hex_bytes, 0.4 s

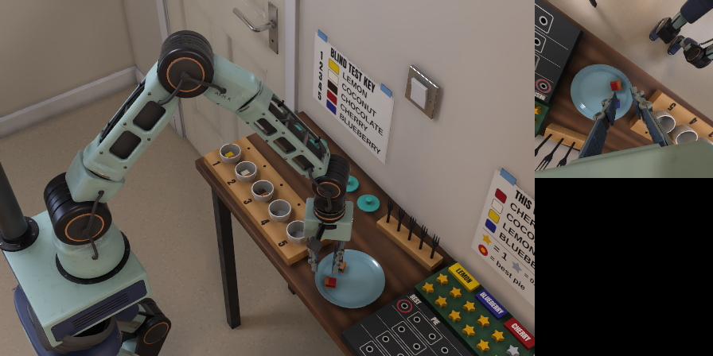R 100 1281 911, 0 100 1, -99 0 14, 31. Base. Camera 2164, -1 74 67, 100 2 0

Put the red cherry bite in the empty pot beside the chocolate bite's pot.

8BD76988580D8058ADC63800800800
